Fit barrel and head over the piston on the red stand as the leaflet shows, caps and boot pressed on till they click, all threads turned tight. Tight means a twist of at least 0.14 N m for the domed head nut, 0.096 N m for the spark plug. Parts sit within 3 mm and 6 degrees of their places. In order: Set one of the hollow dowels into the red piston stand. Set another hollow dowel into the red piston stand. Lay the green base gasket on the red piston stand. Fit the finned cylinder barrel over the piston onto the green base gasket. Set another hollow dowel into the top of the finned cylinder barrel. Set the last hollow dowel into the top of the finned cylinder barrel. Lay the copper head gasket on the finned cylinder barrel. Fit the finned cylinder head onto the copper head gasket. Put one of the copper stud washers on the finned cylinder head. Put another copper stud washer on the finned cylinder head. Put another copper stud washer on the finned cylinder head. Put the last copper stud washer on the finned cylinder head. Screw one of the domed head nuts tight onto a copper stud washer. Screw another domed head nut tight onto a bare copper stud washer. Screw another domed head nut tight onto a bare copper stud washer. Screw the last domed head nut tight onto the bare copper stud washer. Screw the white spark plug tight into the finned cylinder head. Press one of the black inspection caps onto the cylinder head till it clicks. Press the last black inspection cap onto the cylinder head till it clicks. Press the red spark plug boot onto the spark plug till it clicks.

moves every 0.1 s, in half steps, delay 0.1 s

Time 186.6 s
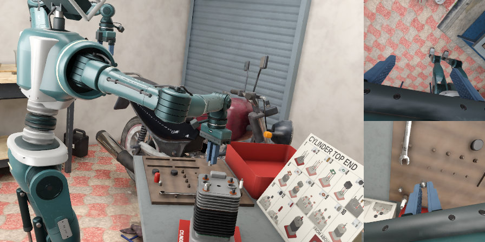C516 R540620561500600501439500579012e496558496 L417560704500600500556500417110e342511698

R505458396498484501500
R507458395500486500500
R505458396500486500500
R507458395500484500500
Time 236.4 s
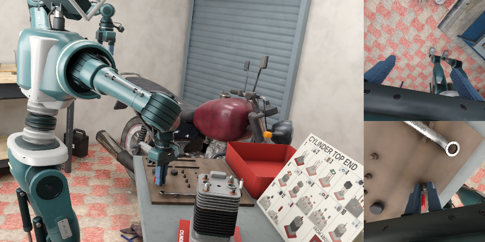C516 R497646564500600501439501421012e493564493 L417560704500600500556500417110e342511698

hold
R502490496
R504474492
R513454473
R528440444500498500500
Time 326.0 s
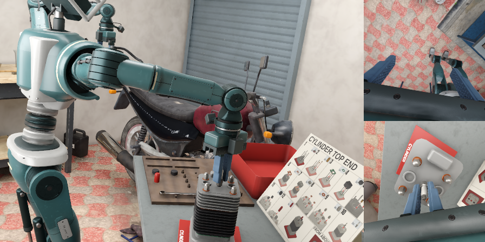C516 R535602480501600500589500546015e461535471 L417561704499600500556500417110e342511698

R498504504501616502500
R498504504501616502500
R498504504503616500500
R498504504502608499500
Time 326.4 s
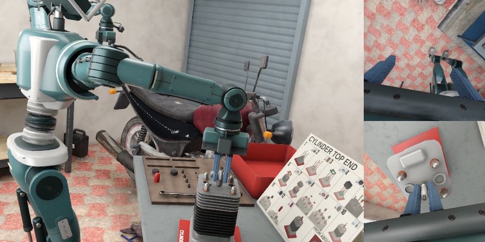C516 R535602480500600499592500462015e461534471 L417560704500600500556500417110e342511698

R500504503500568500500e500502500
R500502503501524502500
hold
hold
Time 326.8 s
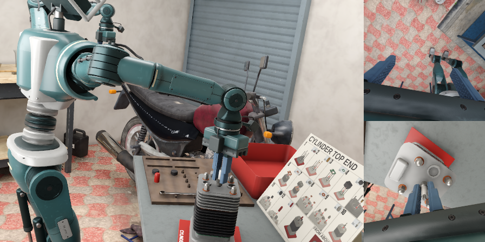C516 R535602480500600499569499428015e461534471 L417561704500600500556500417110e342511698

R500502503501452502510
R500502503501404502509
R500500500500386500500
R500498500500386500500
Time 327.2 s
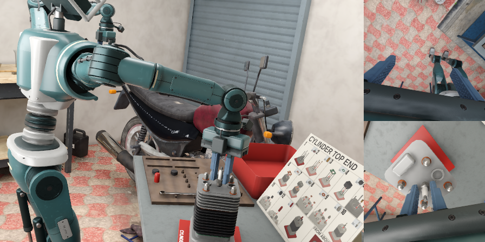C516 R535602480499600500590500457024e461535471 L417561704500600500556500417110e342511698

R500498500500386500500e498510497
R500500500500384500500
R500500500500384500500
R500500500498386501500
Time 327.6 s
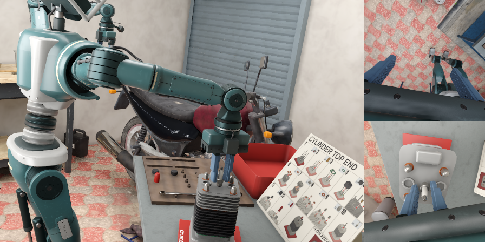C516 R535602480500600500586500550024e461536471 L417560704500600500556500417110e342511698

R500500500500386500500
R500502500500384500500e498512497
R499500498500384500500
R500500500500384500500
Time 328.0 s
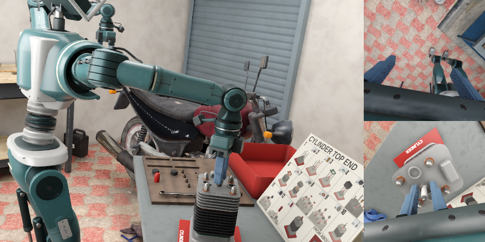C516 R535602480500600500517500599024e460538470 L417560704500600500556500417110e342511698

R500500500500386500500
R500500500500384500500
R500500500500384500500
R500500500498384501500e499510498
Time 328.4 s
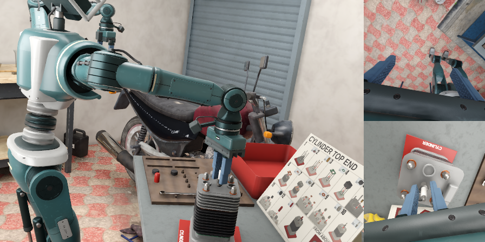C516 R535602480500600500435500576024e460538470 L417561704499600500556500417110e342511698

R500500500498386501500
R501500502500386500500
R500500500500386500500
R500500500500384500500
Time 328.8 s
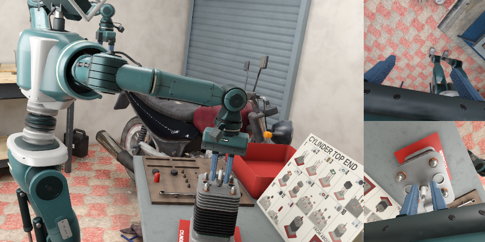C516 R535602480500600500400500500024e460539470 L417561704499600500556500417110e342511698

R500500500500384500500e499508498
R500500500500386500500
R500502500500386500500
R500500500498394501500
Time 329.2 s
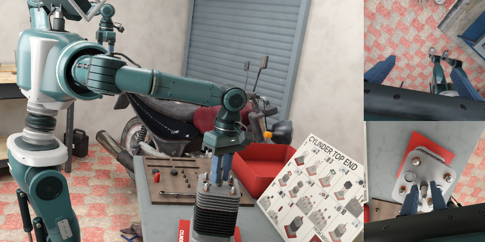C516 R535602480500600500436500423024e460540470 L417560704500600500556500417110e342511698

R500500500498432501500
hold
hold
R500500500500500500500
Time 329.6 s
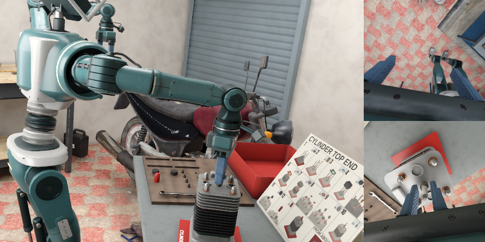C516 R535602480500600499472499404024e460540470 L417560704500600500556500417110e342511698

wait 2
R500500500500504500489
R500500500500516500500
R500500500500554500500
R500500500502592499500e499504498
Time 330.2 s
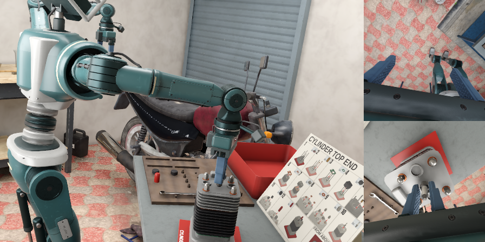C516 R535602480500600499462499408016e461539470 L417560704500600500556500417110e342511698

R500500500502610499500
R500500500500614500500
R500500500500614500500
R500500500500614500500
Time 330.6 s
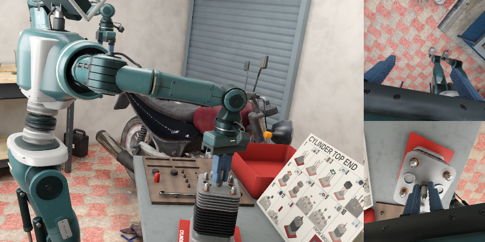C516 R535602480500600500411500455016e461539470 L417561704499600500556500417110e342511698

R499500498500614500500e497500500
R499500498500616500500
R497500500500614500500
R497500500500616500500
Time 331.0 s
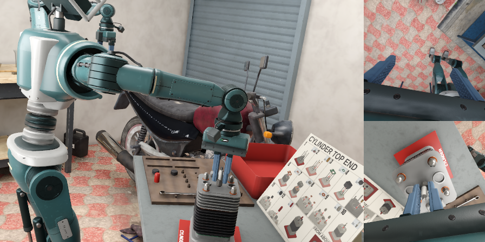C516 R535602480500600500413500549016e461538470 L417561704499600500556500417110e342511698

R497500500500614500500e497498500
R497500500500614500500
R497500500500614500500
R497500500500614500500
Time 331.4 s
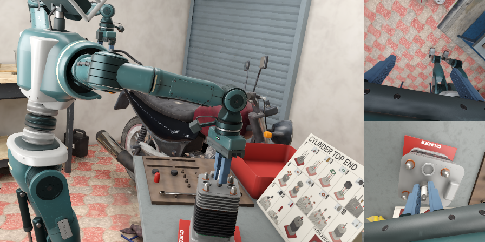C516 R535602480500600500481500598016e461537470 L417560704499600500556500417110e342511698

R496500501500614500500e500500500
R497500502500614500500
R497500502501616502500
R497500502503614500500
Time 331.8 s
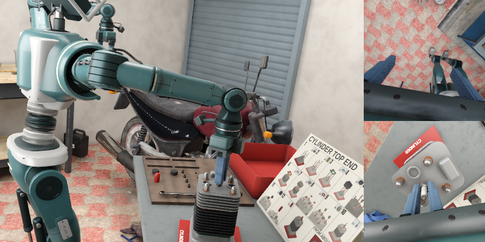C516 R535602480500600499554501584016e461537471 L417561704499600500556500417110e342511698

R497500502500614500500e500496500
R497500502500616500500
R497500502502616499500
R497500502503614500500
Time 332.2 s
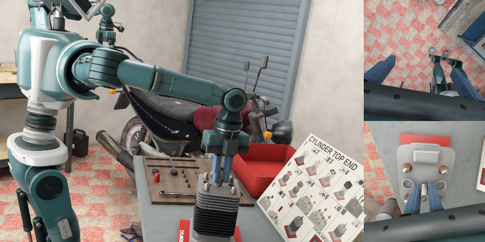C516 R535603480500600499600500503016e461535471 L417560704499600500556500417110e342511698

R500500503501614502500e501500502
R500500503501606502500
R500500503500566500500
R500500503500522500500
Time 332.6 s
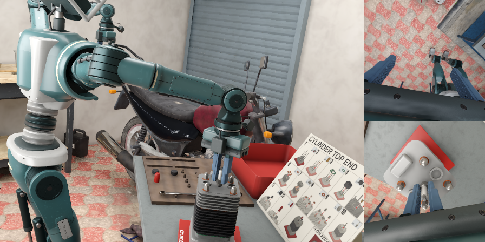C516 R535603480500600499576500435016e461535471 L417561704499600500556500417110e342511698

hold
hold
R500500503500452500508
R500500503501402502500
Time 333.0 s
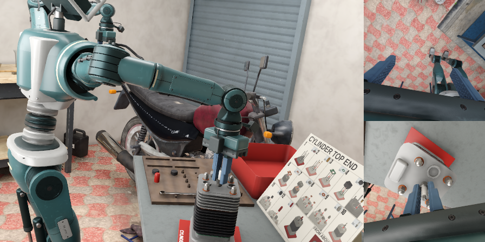C516 R535603480500600499572499431016e461534471 L417560704500600500556500417110e342511698

R500500500501384502500e498510497
R499500498500386500500
R499500498500386500500
R500500500500384500500
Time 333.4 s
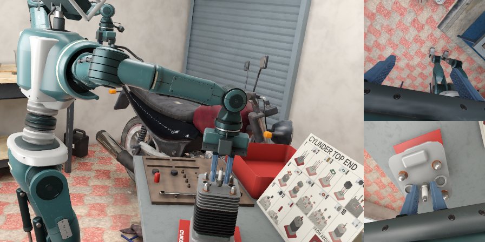C516 R535603480500600500600500509024e461535471 L417560704500600500556500417110e342511698

R501500502500384500500e499508498
R500500500500386500500
R500500500500384500500
R499500498500384500500
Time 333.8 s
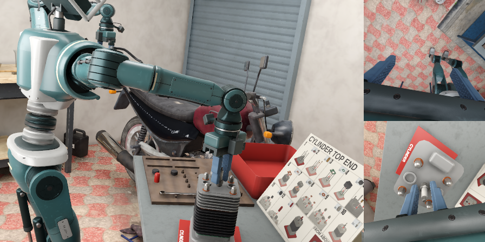C516 R535603480500600500557500582024e461537471 L417561704499600500556500417110e342511698

R500500500500384500500e499508498
R502500499500386500500
R502500499500384500500
R500500500500384500500
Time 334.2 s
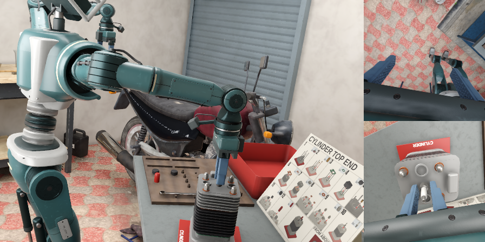C516 R535603480500600500474500597024e461538470 L417561704500600500556500417110e342511698

R498500501499384498500e500510497
R500500500499386498500
R500500500500384500500
R500502500498384501500
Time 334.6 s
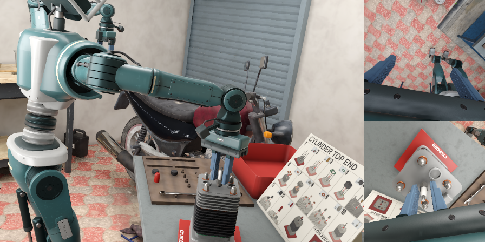C516 R535602480500600500409500542024e460539470 L417560704500600500556500417110e342511698

R501500502498384501500
R500500500500384500500
R500500500500384500500e499508498
R500500500500386500500
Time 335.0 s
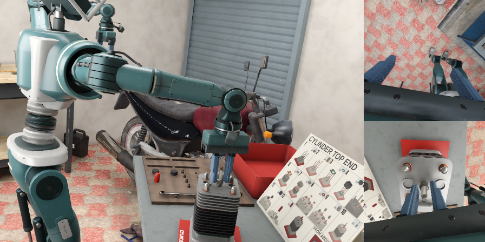C516 R535603480500600500410500457024e460539470 L417561704499600500556500417110e342511698

R500500500498386501500
R500500500498392501500
R498500501500434500500
R500500500500476500500
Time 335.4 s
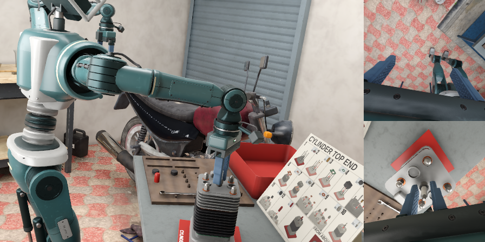C516 R535603480500600499468499405024e460540470 L417561704500600500556500417110e342511698

hold
hold
R500500500500506500487
R500500500500516500500
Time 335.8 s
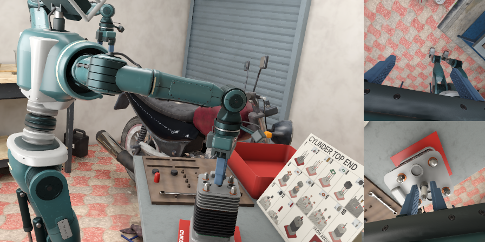C516 R535603480500600499472499404024e460540470 L417561704500600500556500417110e342511698

R500500500500554500500e500502500
R500500500502592499500
R500500500502610499500
R500500500500616500500e500500500
